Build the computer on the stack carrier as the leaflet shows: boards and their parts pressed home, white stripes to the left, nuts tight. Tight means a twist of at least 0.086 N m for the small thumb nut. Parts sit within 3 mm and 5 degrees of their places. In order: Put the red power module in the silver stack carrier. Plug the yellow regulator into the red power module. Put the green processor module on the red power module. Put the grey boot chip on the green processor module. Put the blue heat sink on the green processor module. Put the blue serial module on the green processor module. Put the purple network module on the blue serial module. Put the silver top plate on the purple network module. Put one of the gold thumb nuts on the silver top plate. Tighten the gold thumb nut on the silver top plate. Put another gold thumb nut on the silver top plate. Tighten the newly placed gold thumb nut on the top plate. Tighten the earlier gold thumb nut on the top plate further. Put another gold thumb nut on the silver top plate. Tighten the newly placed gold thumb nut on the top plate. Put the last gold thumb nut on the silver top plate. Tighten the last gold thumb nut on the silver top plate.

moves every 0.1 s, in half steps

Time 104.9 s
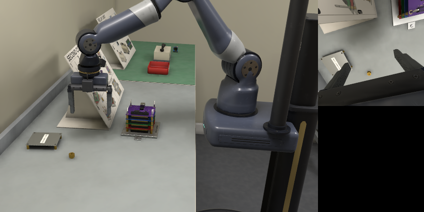C522 R446624529501600500600499500108e517522555

R413528446
R413530449500496503500
R408532466500496503500
R408532487
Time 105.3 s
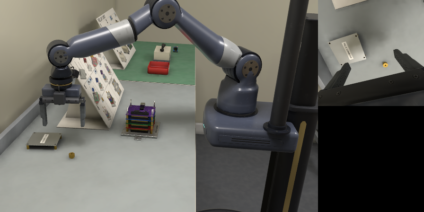C522 R425631520500600501600500503108e502542548

R410532513498498501500
R426526529
R450518527
R471510518
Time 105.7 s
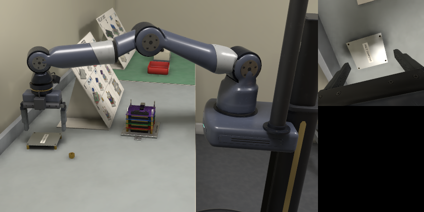C522 R411637524500600500600500504108e491564549

R488502510
hold
hold
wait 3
R503496500
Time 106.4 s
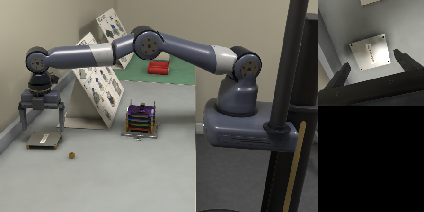C522 R410637525500600500600500504108e490567550

hold
hold
R501500502
R503506503
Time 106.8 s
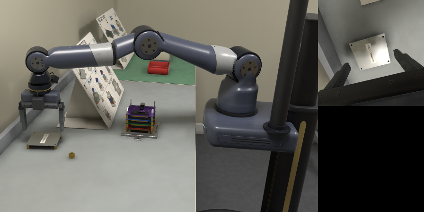C522 R410637525500600500600500504108e490568549

R503516503
R503530503
R503540503
R503536503
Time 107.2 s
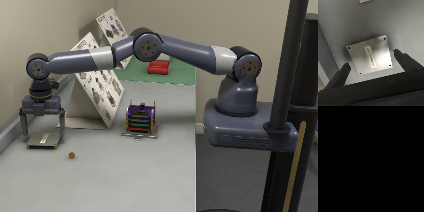C522 R410643525500600500600500504108e490570549

R503524503
R503510503
hold
hold
